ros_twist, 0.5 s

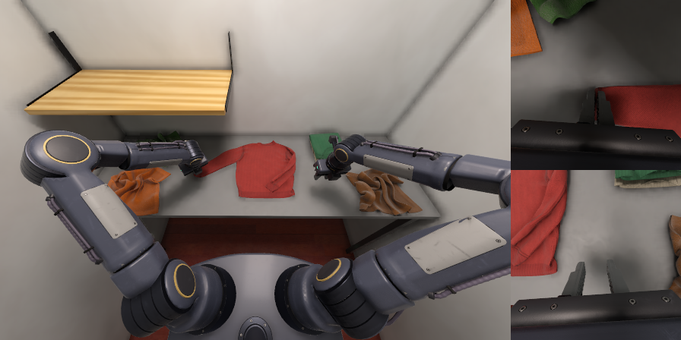R 454 -271 903, 26 2 -97, 9 -100 0, 32. L 543 287 830, 34 27 -90, 62 -78 0, 4. Base. Head 0 52. Camera 48 0 1469, 61 0 -79, 0 -100 0

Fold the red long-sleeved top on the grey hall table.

right_twist: {linear: {x: 0.000, y: 0.000, z: -0.001}, angular: {x: 0.00, y: 0.00, z: 0.00}}
right_gripper: {position: 0.032}
left_twist: {linear: {x: -0.006, y: -0.027, z: 0.044}, angular: {x: 0.07, y: -0.03, z: -0.26}}
left_gripper: {position: 0.000}
cmd_vel: {linear: {x: 0.000, y: 0.000}, angular: {z: 0.000}}
head: {pan: 0.00, tilt: 0.00}
